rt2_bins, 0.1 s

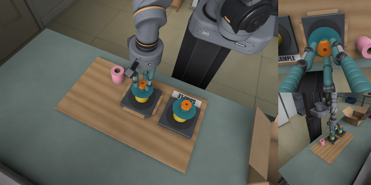R 417 -166 133, 0 0 -100, 61 -80 0, 35. Camera 774 -25 687, -48 -21 -85, -44 90 3

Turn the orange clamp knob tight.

0 128 128 128 128 128 86 254
